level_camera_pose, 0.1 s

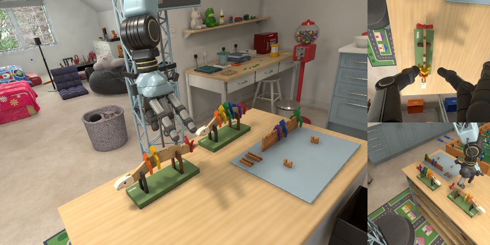R -106 322 636, 6 100 -8, 62 -10 -78, 43, tips 0 -34 176, 30 124 157, 0 32 178, -30 124 157. Camera 542, -4 44 90, 99 10 0
R474580409506600492562490422043t500500500i500500500m500500500r500500500

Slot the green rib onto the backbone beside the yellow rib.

R486581415505600493562491422043r500501499
